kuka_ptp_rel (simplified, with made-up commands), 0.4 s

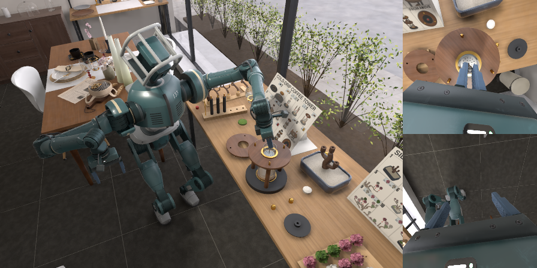R joints 100 95 -74 133 -72 109 48, 268 -370 216, 0 0 -100, -12 -99 0, 97. L joints -61 145 65 79 -81 89 89, 566 261 235, 16 21 -96, 77 -64 -1, 11. Torso joints 278. Base. Camera 1115 -431 1053, -64 40 -66, 58 81 -7

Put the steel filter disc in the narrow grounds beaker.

L: PTP_REL {A1 -1.29, A2 -0.37, A3 -1.05, A4 1.28, A5 -0.83, A6 -2.14, A7 1.08}
L: GRIP(7.8)
